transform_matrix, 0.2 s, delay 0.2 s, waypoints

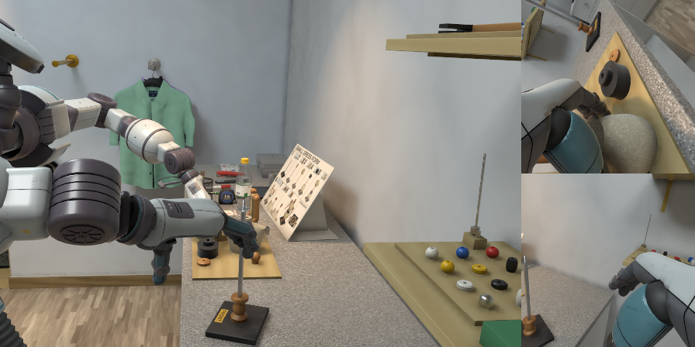R 679 -447 324, 9 52 -85, 88 35 31, 119, tips 21 -14 152, 30 130 154, 6 130 155. L 568 409 56, 49 20 -85, -39 92 0, 106, tips 21 5 153, 34 -121 155, 9 -121 155. Base. Camera 804 -1164 660, -5 97 -25, 100 7 5
right matrix: -0.460 0.883 0.089 0.679 0.777 0.352 0.522 -0.447 0.430 0.309 -0.848 0.324; gripper: 0.119; thumb: 0.021 -0.014 0.152; index: 0.030 0.130 0.154; middle: 0.006 0.130 0.155
left matrix: -0.782 -0.389 0.487 0.568 -0.333 0.921 0.201 0.409 -0.526 -0.005 -0.850 0.056; gripper: 0.106; thumb: 0.021 0.005 0.153; index: 0.034 -0.121 0.155; middle: 0.009 -0.121 0.155
base: 0.000 0.000 0.000

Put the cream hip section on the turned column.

right matrix: -0.461 0.883 0.090 0.680 0.780 0.354 0.515 -0.447 0.423 0.308 -0.852 0.323
left matrix: -0.782 -0.389 0.488 0.568 -0.333 0.921 0.201 0.410 -0.527 -0.005 -0.850 0.045; gripper: 0.105; middle: 0.009 -0.120 0.155
base: 0.000 -0.001 -0.001
